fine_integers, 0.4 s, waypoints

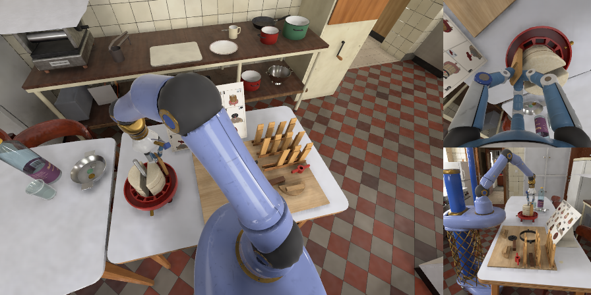R 460 296 215, 4 -7 -100, -46 88 -8, 5, tips 0 -13 147, 6 6 144, -7 7 143. Base. Head -13 54. Camera 11 135 832, 57 -13 -81, -22 -97 0
45966,29595,21464,-7447,30265,-1169,472,0,-1307,14686,582,649,14379,-664,650,14349,0,0,0,-2254,9477

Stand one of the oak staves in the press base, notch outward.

45950,29697,21225,-7455,30256,-1172,37,0,308,13840,-130,-534,13763,168,-380,13684,6,-9,0,-2249,9476
